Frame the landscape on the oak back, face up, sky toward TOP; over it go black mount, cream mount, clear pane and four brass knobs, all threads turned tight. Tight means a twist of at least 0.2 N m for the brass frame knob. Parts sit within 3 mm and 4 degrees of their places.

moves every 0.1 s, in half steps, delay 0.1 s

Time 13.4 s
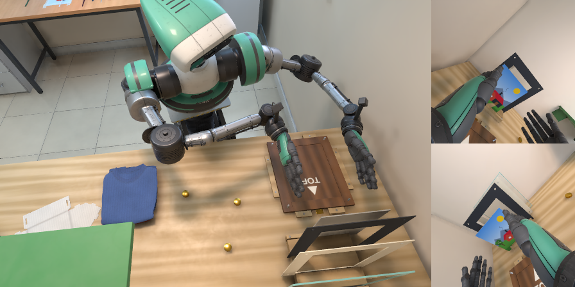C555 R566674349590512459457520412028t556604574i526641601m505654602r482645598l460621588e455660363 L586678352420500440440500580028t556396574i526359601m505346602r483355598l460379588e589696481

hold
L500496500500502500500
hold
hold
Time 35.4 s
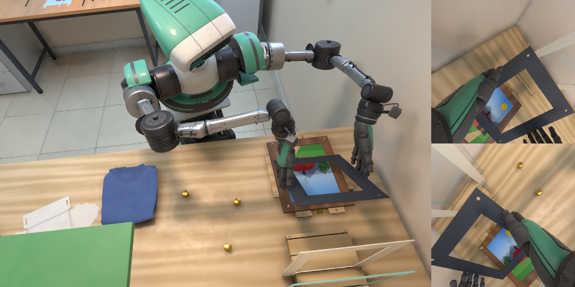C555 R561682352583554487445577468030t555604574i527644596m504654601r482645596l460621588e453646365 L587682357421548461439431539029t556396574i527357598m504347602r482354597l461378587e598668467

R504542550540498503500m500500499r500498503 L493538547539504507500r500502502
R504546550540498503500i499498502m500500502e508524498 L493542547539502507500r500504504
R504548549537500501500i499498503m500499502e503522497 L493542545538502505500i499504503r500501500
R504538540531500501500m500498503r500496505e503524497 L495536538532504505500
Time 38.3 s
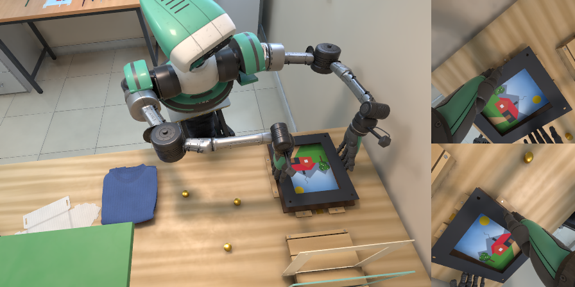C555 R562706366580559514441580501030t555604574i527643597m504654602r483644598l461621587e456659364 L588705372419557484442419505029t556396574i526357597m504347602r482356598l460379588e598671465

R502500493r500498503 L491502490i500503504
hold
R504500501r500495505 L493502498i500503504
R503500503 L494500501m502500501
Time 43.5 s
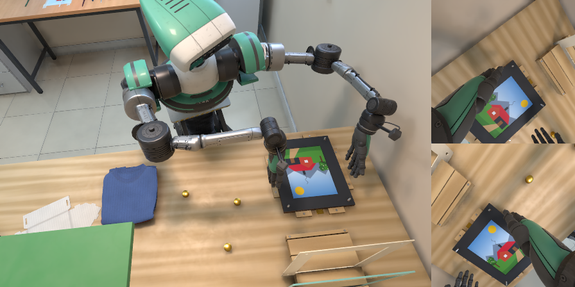C555 R556698357582557501444581484030t555604574i527643597m504654602r482645597l461621587e449653361 L591698362419552473442422523029t556396574i527357597m504347602r482355597l460378587e598670464

R490484449462502495500 L493492448460500495500
R490486449462502495500 L495492448460498495500
R488488449460500495500 L495490448459498494500
R488486449460500495500 L493490448459500494500
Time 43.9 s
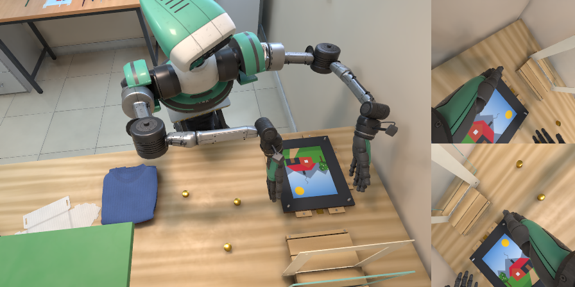C555 R554695345584553485446575461030t555604574i527643597m504654602r482645597l460621587e445648361 L589696351421544459440434544029t556396574i527357597m504347602r482355597l460378587e598671466

R490486449462500495500 L493492448462500495500
R490486449462500495500 L493494446462498495500
R490486449462502495500 L495494446460498495500
R488486449462502495500 L495492446460500495500e498520482
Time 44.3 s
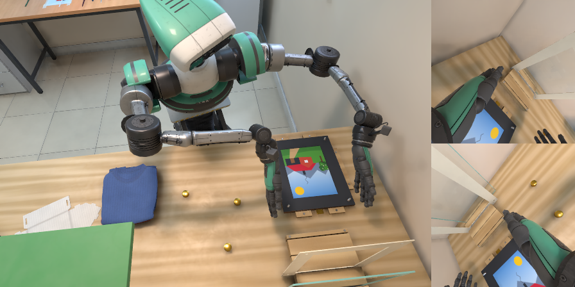C555 R551691334585544471448562441030t555604574i527643597m504654602r482645597l460621587e442644361 L588693339422534448438451561029t556396574i527357597m504347602r482355597l460378587e598674465

R488488449460500495500 L495492446460500495500
R489488447460500495500 L493492444460500495500
R489488447462500495500 L491496445462500495500
R489488447462502495500e500496502 L491494445462500495500
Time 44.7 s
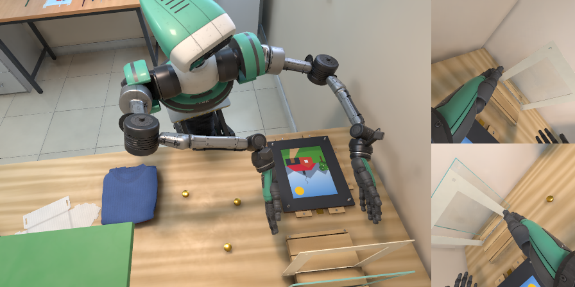C555 R549688323586531460450544426030t555604574i527643597m504654602r482645597l460621587e441643361 L586691328422519440437472573029t556396574i527357597m504347602r482355597l460378587e597680460

R487488448462502495500 L491492445460500497500
R490488449462500495500 L493494446462500497500
R491488457468500495500 L495494454468500497500
R492492469477500497500 L494498467477500497500
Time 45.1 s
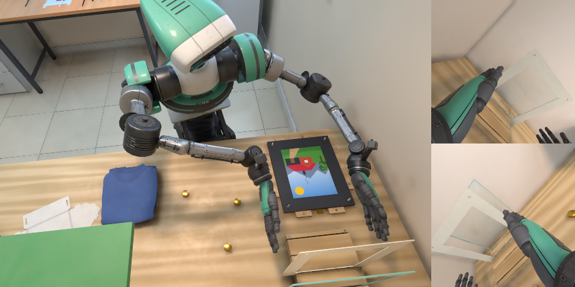C555 R547685311587517454451524416030t555604574i527643597m504654602r482645597l460621587e441644360 L585689316422504437437495578029t556396574i527357597m504347602r482355597l460378587e591694449

R496496484487502497500 L496498483485498499500
hold
hold
hold
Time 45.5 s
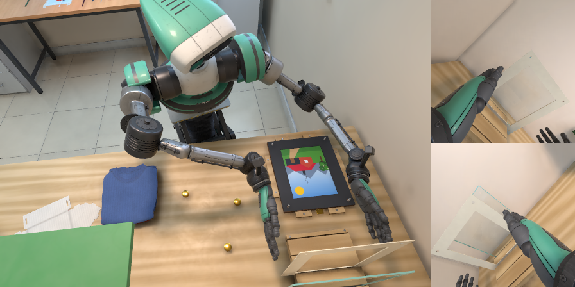C555 R546685308587512452450517415030t555604574i527643597m504654602r482645597l460621587e441645360 L585688313423499436436502577029t556396574i527357597m504347602r482355597l460378587e586702443

hold
hold
R502498491 L498496490
R505496480 L497494478
R510496467 L495492464
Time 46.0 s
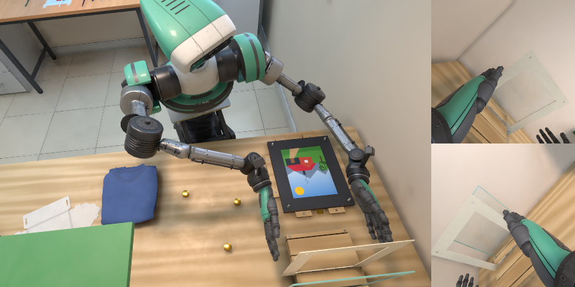C555 R546684307587512452450517415030t555604574i527643597m504654602r482645597l460622587e442645360 L584688312423499437437501577029t556396574i527357597m504347602r482355597l460378587e586701443

R512496458 L495492456
R515496461 L494492458
R516496471 L490494469501500498500
R515498486 L487498482
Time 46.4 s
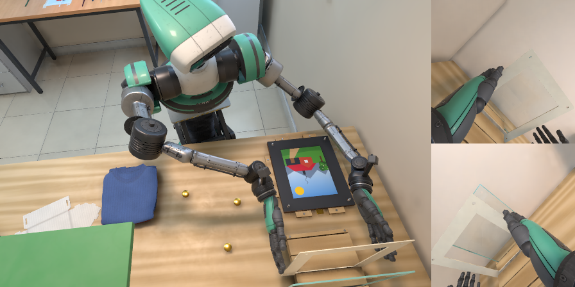C555 R549684299587512452450518415030t555604574i527643597m504654602r482645597l460622587e444648360 L583687303422499437437501577029t556396574i527357597m504347602r482355597l460378587e583700434

R515498494 L485500491500500500500
R516498500 L484500496
R517498502 L483498498e500494502
R513500501 L485498499
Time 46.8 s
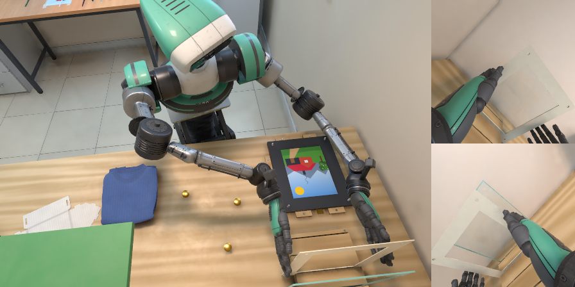C555 R552684297587512452450517415030t555604574i527643597m504654602r482645597l460622587e447649361 L580687301422499437437501578029t556396574i527357597m504347602r482355597l460378587e581700432

R509500504 L488498501i499501501
R507502502i500499501l500502497 L490502500
Lr500502502
Ri500498502
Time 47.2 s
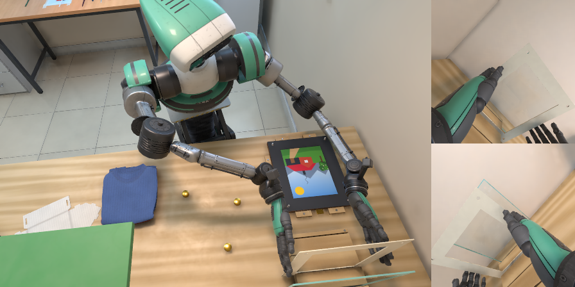C555 R553684297586512451449517416031t555604574i527645595m504654601r482646595l460622587e449650362 L579686301423499436436502577031t556396574i527355594m504346601r482353595l460378587e582699432

R503498503500496500500m500499501 Lr500503503
Ri500497503r501498503 Li499503504m500501501r500503503
Lr500503504
R504496501r501497504 L494498499
R505488503i500497503r500496505 L494488499i500504505m500501501
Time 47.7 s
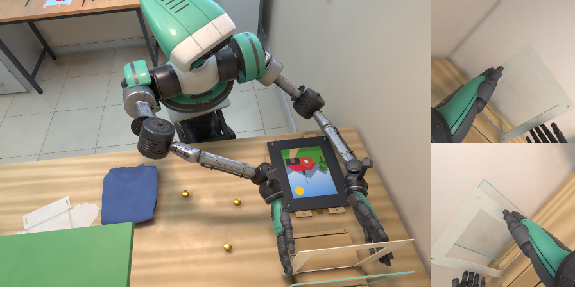C555 R553684297586512451449517415030t555604574i527644596m504654602r482647595l461622587e449650362 L579686301423499436436502577030t556396574i527355594m504346601r482354596l460378587e582699432

R505474503m500499501 L494476499i500505506
R503458505i500498503 L492458502m500501501r501503504
R505450511504498499500 L494448508504502499500i500505506r501503504
R506452525513498501500 L494450524513502501500m500499500r501503503
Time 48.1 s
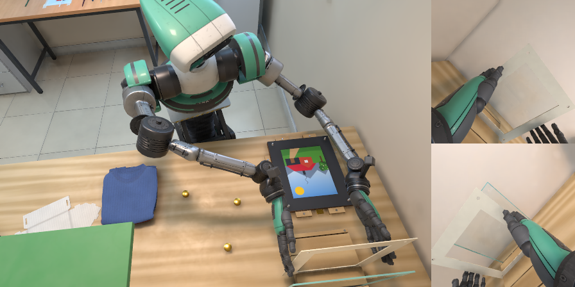C555 R553680297586513451449517416030t555604574i527643596m504653602r482646596l461622587e448648362 L579682301423499436436501577029t556396574i527355596m504347602r482354597l460378587e583697433

R509462543521496501500i500497504 L496460544521504503500r501502502
R509474562529496501500e492462508 L499472562530504505500r501502502l500499498
R511484571536496504500 L501480570536504504500m500501501r501503503
R512488573538496503500m500501500 L501486572538502505500m500503503l500498497
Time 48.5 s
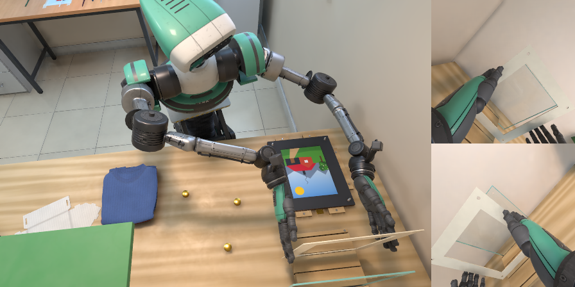C555 R554672305586520453449529419030t555604574i527644596m504653602r482646596l461622587e446641363 L580674309423507436436490576030t556396574i527356597m504346601r482355597l460378587e592684442

R511494571540496503500r501495505 L499494572540502505500i500503504m500502502l499498497
R510500567540498503500i499496504r500496504 L499498570540504505500i500503503m500501500r500502502
R510504567538498503500m500500499 L498500568540504505500i500504504m500499498
R511508569538496503500i500498502m500499500r500497504 L498504566540504505500i499507507
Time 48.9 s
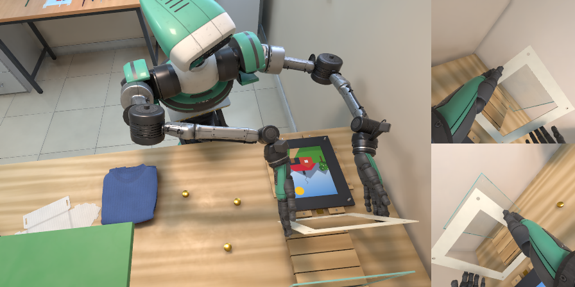C555 R556672319585534460448549430030t555604574i527643597m504654601r482645598l461622587e446637365 L581673324423522440436468570029t556396574i527356597m504348603r483356598l460379587e597673454

R511510569540496503500i500498502 L498506566538504505500i499503503
R512516567540496503500m501499501 L497512565538504505500
R512520565540496503500m501500499r501496504 L495516563541504506500i500502501
R511524563539498501500m501499501r501495505 L497520563541506506500i500502501
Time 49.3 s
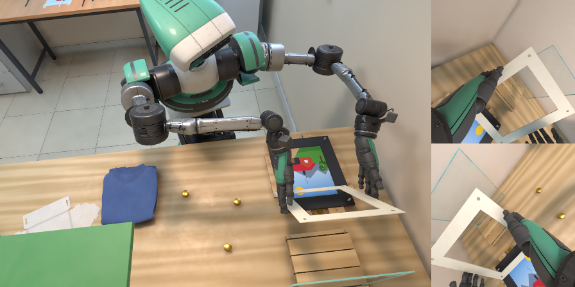C555 R557675333584546471446565446030t555604574i526642598m504654602r482645598l461622587e448638365 L583676338423536448437449558028t556396574i526358599m504347602r483357599l460379587e598668461

R511528563539498501500i501499501m500500499r502496504 L496524561539506507500i500502500r500500501
R513532563537498501500m500499500r501497502 L496528561539504507500r500500501
R513536563537498501500m500500498r501498501 L496532561539504507500i500502500r500501501
R511540563539498501500m500499499 L498536560539504507500i500503501
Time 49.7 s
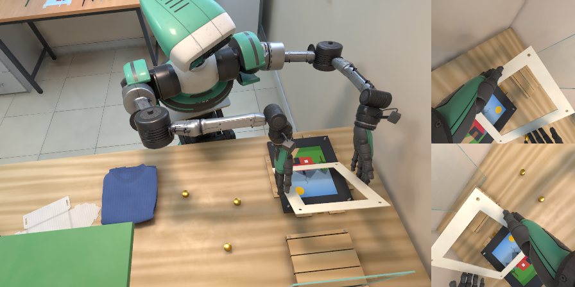C555 R558681346583554485444576466029t555604574i527642598m504653603r483644599l461622586e451642365 L584681351422547460438433541029t556396574i527357597m504347602r482354596l460379587e598666463

R509542562539498501500m500501496r500499502 L500538560541504506500i500500499r500503503e500492502
R509544562539498501500m500502495 L500542560541504506500i500499498
R508546560539500501500i499500500m500502494 L502540557536502506500i500502503r500503504
R508540550531500501500m500501500l500501499 L501536547530502505500r500504504
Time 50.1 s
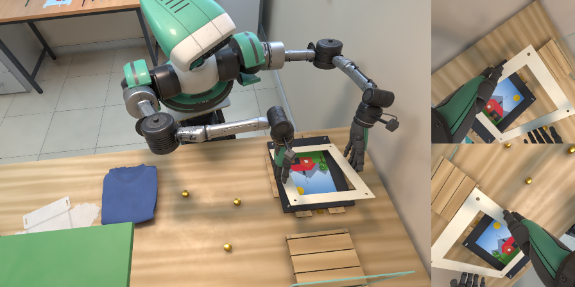C555 R560690359582557501443581487029t555604574i527642598m504654601r483645597l460622586e453649364 L586690364420555475440422521029t556396574i527356594m504347601r482353595l460379587e598665465

R507530535523500501500m500498504 L500526535524502504500i500503505m500500501r500505505
R505514519m500498504l499501498 L497514519
R502504510i500499501r500497503l499502497 Li500500501r500504505
R501498504501500498500 Li500502502r500504505
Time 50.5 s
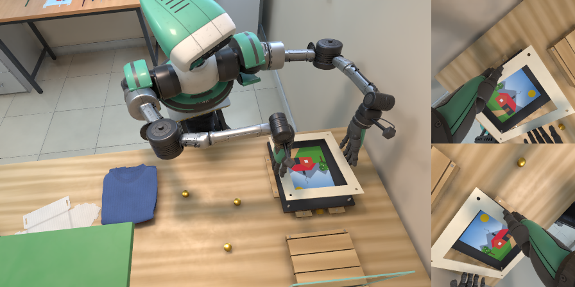C555 R561697367581558511442581502030t555604574i526643597m504654601r483646597l460623586e455654364 L587696372419557484442419508029t556396574i527357596m504346601r482355597l460379587e598666465

Rl500501499 Li500502503
Ri500498503r500496504l500501499
Rl500501498
R504508499501498498500l500502498 L495508497503498503500i500503503
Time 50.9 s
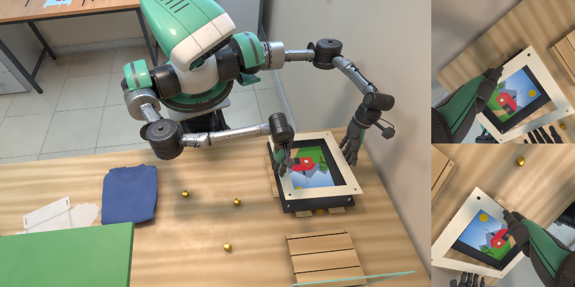C555 R561697367581558511442581502030t555604574i527644596m504654601r483645596l460623586e455655364 L587696372419557485441419508029t556396574i527357597m504346602r482355597l460379587e598666465

R504520493506496499500i500498503 L495520495505496503500
R504526493506496499500r499496504 L493528496505496503500r501503504
R503522495i500498502 L491524498503498503500i500503503
R500516502i500496504r500496505l500499501 L492518500i500503504
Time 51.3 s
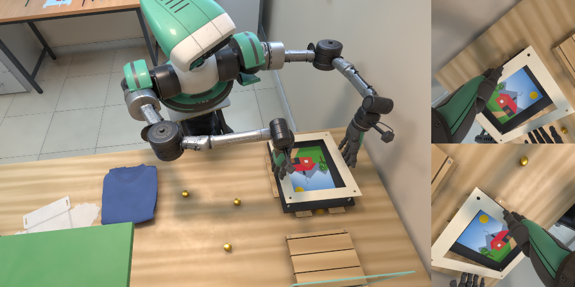C555 R561700366580558514441581503031t555604574i527645595m504654601r482645597l460624584e455657364 L587699371420557485441419504029t556396574i527357597m504346602r482355597l460378587e598666464

R500514502r500495505 L492514500r500503504
R504512501r500496505 L496512499r500504504
R509506502i501498502l500499501 L500508500i500503503r500505505
R511502503 L502504500r500506506
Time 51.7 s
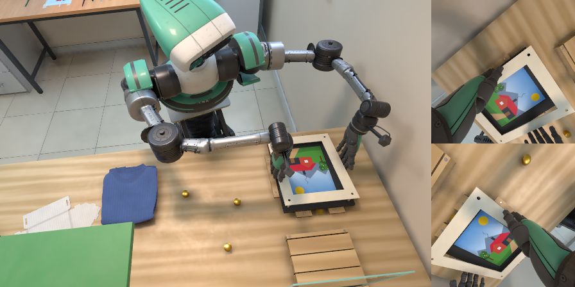C555 R561704366580558515441581503030t555604574i527643597m504654601r482644598l460623585e455659363 L587702371420557485442419504029t556396574i527357597m504346602r483354597l460378587e598667464

R513502503r500496504 L502502501r500504503
R509504502 L498502500i500502502r500503503
R500506502i500498503 L492506500
R499504502r500496505 L490506500
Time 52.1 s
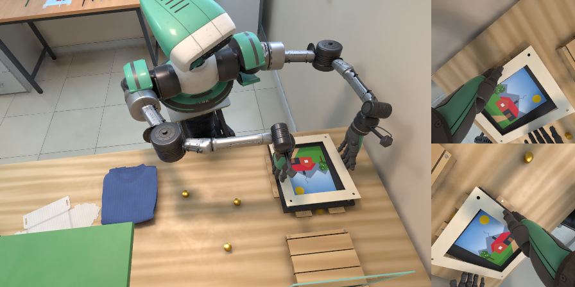C555 R562705366580558515441581503030t555604574i528643596m504654601r482645597l460623586e456659364 L588703372419557485442419504029t556396574i527358598m504346602r482357598l460378587e598667464

R500502502i499498503 L490502500
Li500502503
Ri499498502
Ri499499502
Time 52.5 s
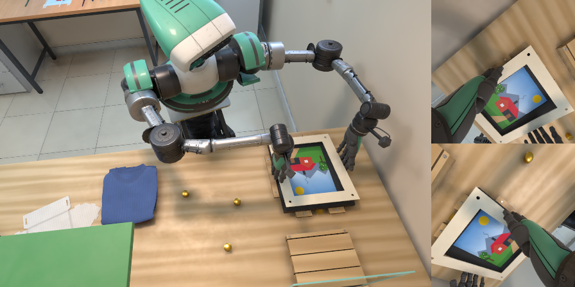C555 R562705366580558515441581503030t555604574i527644596m504654601r483645598l460623586e456659364 L587704372419557484442419504029t556396574i527357597m504346602r483355597l460378587e598667465

Ri499498502r500497503 L493500498i500502502
R503500497i499498503 L495500495m500500499
Ri499498502 Li499502502r500503503
R504500501 L494500499i499502503l500498497
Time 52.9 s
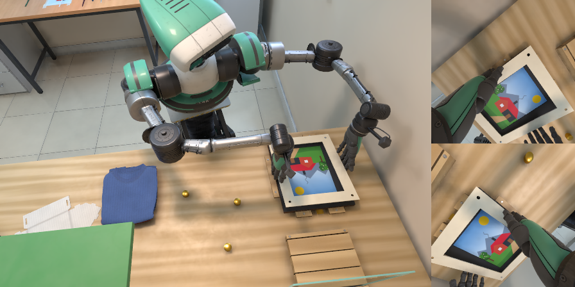C555 R562705366580558515441581503030t555604574i527644596m504654601r483645598l460623586e456660364 L587704371419557484442419504030t556396574i527356597m504346602r483355597l460378587e598667464

R503498505i499496504 L493500504m500500501r500503504
R504498507 L493500504m500500501r500504505
R504498507i499498502 L493500504i500503504
Ri499497503 L493500504
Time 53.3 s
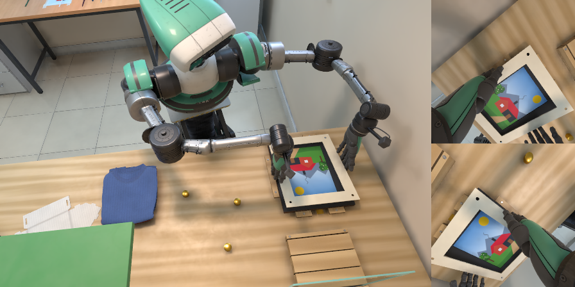C555 R561706366580558515441581503030t555604574i527644597m504654601r483644599l460623586e455659364 L587705371420557484441419504031t556396574i527355595m504345601r482354597l460378587e598667465

Ri499498502r499499501 Li500503504m500501501
R505498503i499497503 L493498498m500501500
Ri500498501
R506498501i500497502r499500500
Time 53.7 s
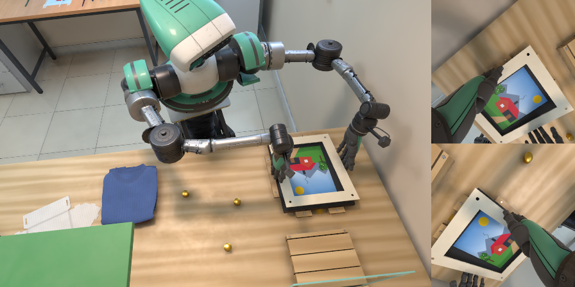C555 R561706366580558514441581503030t555604574i526644597m504654601r482644599l460623586e455659363 L587705372420557485441419504030t556396574i527355596m504347602r482355597l460378587e598667465

Ri500498501
Ri500497501 Li500504503
Ri500499499
R503498503497498497500i501499499r501500500 L492498500497500503500
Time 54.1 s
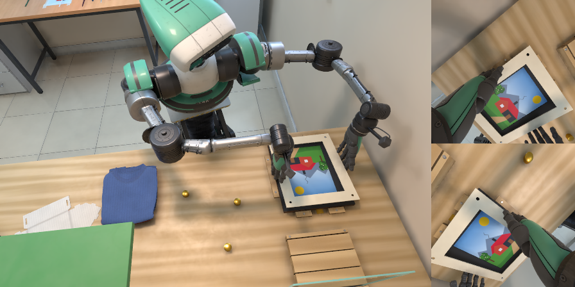C555 R562706366580558515441581503030t555604574i526644597m504654601r482644598l460623586e456659364 L588705372420557484442419504029t556396574i527356596m504347602r482355597l460378587e598667465

R501498504493500496500i501498499 L490498502492500502500i500503502r501504504
R499496506491500496500i501499500m500499501r501498503 L493498504490502502500
R501496506r500497504 L495500505i500501501m500500501
R503498503m500499502 L497500503499500502500i499500500r500502503
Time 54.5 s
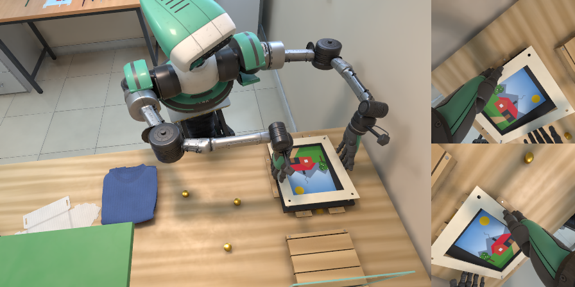C555 R562705367581558513442581499030t555604574i527642595m504654601r482647595l460623586e455659363 L587704372419557482442419507028t556396574i527359598m504346601r483356599l460378587e598667467

R502500501i500499501m500499502r500498503 L496500499m500501502
Ri500499502
Rm500500501 Li500499500m500501501r500502502
Rr500496504
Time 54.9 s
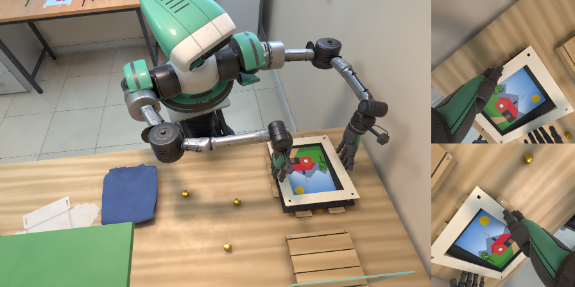C555 R562705367581558512442581499030t555604574i527643595m504655601r482647595l460623586e455658363 L587704372420557482442419508029t556396574i526358597m504346601r483355598l460378587e598667468

Ri500499502m500499501r500496504 Li500500501
Ri500499502m500497503 Li500503503m500501501r500503503
R502500500i500499503r500496503 Lr500504504
R502502500503502497500i500499502m500498502 L495502497503500503500
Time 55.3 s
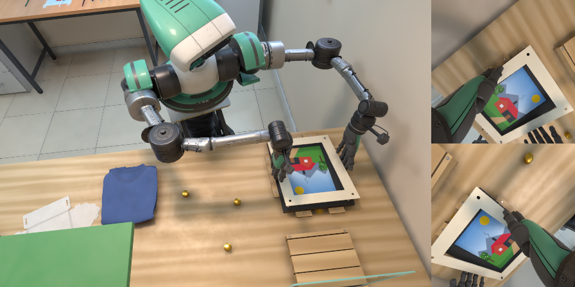C555 R561705367581558512442581499030t555604574i527642597m504655601r482645598l460623586e455658363 L587704372420557482441419508030t556396574i526356596m504346602r482354597l460378587e598667468

R503508497508502498500i500501500m500497502 L497506495505500503500
R505510495508500498500m500499500 L497510495507500502500r500503504
R505510497508500498500m500498501r501499501 L497510495507500504500i501502503r500503504
R502508500m500498501r501500501 L499510496
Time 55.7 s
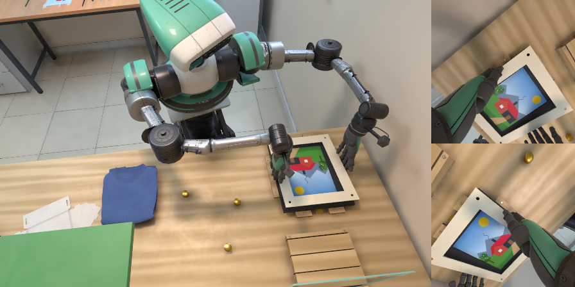C555 R561707366580558514441581502030t555604574i527643597m504653603r482642599l460623586e455660363 L587705372420557484441419505029t556396574i526357597m505347602r482355598l460378587e598667466

R500506500m500499499 L501508498503502505500r500503503
R500506500m499500498r500500501 L502508500
R500506500m499502496r499502499 L502508500i500501502
R500506500m499503494r499502498 L502508501i500501501
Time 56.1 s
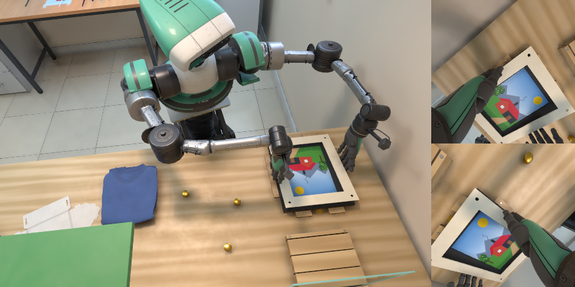C555 R560707366580558515441580503029t555604574i527643597m505651605r483643600l460623586e455660363 L588705371420558486441419503028t556396574i527358598m505348604r483357599l460378587e598668463

R498506499m499504493 L504508501m499498498r499500500
R493504498m498505491r500502497 L511506502i499501500m499497497
R487500499m498506490r500503497 L513502501m499496495r500498498
R485480498501500498500m498507489 L515480501i500497496m499495495
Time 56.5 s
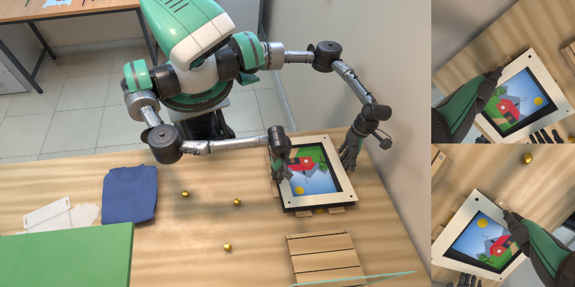C555 R560707366580558515441581503029t555604574i527643597m505651605r482643600l460623586e454660363 L589705371420558486441419503025t556396574i527360602m505351607r482357600l460378587e598668463

R489456497m499504491 L513456501i500496495r501498498
R493458498m500500501r500501498 L506458501m500498498
R497480503m501498504r500500499 L500480502m500501500
Rm501498506r500499500 Lm500501501
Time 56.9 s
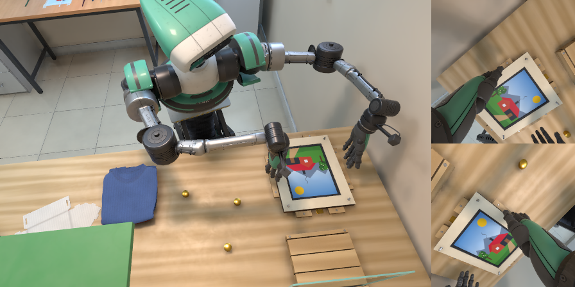C555 R557700365581557516442581504031t555604574i527643597m503657595r482646597l460623586e451658361 L591699371419557486443418503028t556396574i526360601m504345601r483355598l460378586e598667462

Rr500499501 Li501497496
R500500498m500498503 Lm500501500
R498498490494500499500m500498502 L498498490494500499500l500499499
R495494479487500497500 L495496479485500498500m500501500l500498498
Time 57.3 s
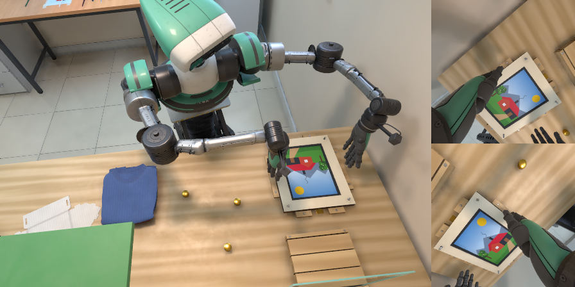C555 R557700366581557516442581504030t555604574i527643597m504655601r482645597l460623586e451658361 L591699371418556486443418503026t556396574i526360601m504349605r483355598l460378586e598667462

R490490461477500497500 L492494461476500496500m500496495
R485486448468500497500e478470495 L491492447470500495500l499498497
R484486442464500496500e476468496 L490492441466500496500i500497496
R485486440464502494500 L489492439464500496500
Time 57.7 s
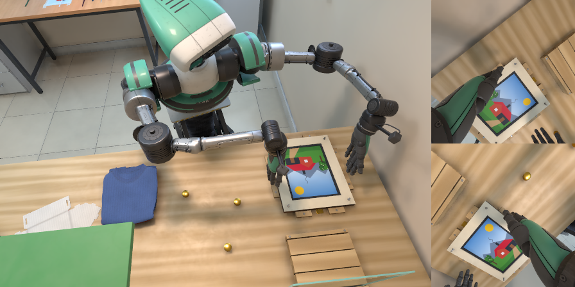C555 R555698358582557507443582491030t555604574i527643597m504653602r482645597l460623586e448654361 L590698363420555478441421516026t556396574i527360601m504351607r483355598l460376585e598668462

R485486440464502496500 L491490438462500497500m500496495
R486488442464500496500 L491492438462500495500l500499498
R486486442464500496500 L491492438464498494500
R483486440464502496500 L489492439464498494500m500501500e500504492
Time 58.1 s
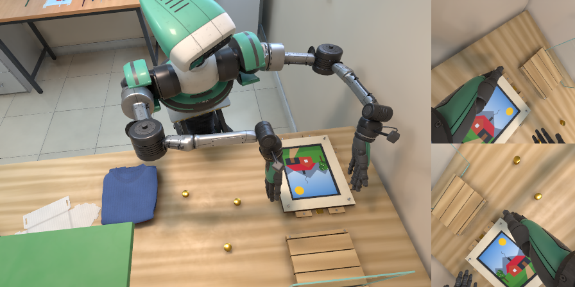C555 R552695345583555492445578470030t555604574i527643597m504653602r482645597l460623586e444649360 L588696350420549464440429536026t556396574i526359601m504350606r483355598l460377585e598669461

R483486440464502494500 L489492439464500496500m500497496l500499499
R486486442464500494500 L489492439462500497500l500498498
R485486440464500496500 L489492439462500495500
R485488440464502496500 L491494438464500494500i500501500l499498498
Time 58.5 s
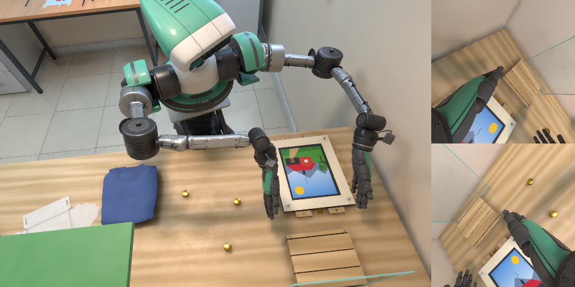C555 R549692332585548478448569450030t555604574i527643597m504653602r482645597l460623586e439646359 L585693337421539453439442554026t556396574i526359601m504351607r483355598l460377586e598671458

R485488440464502494500 L491494436464500496500i500497496
R483488440464502496500 L489494437464500496500
R484488442464500496500 L489494437464498496500m500501500l500501501
R486488442464500494500 L489494437462500495500m500497496
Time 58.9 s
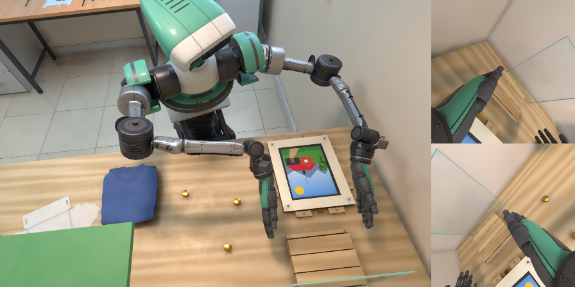C555 R546689318585539466449555434030t555604574i527643597m504653602r482645597l460623586e437645359 L583691323422528445438459567026t556396574i526360601m504350606r483355598l459376583e597676452

R485488440464502494500e493504498 L488494435462500495500
R485490440464502496500e498504499 L488494435464500496500
R485488440464500496500 L488492435464500496500i500501500
R486488442466500496500 L487494439464500496500i501497496
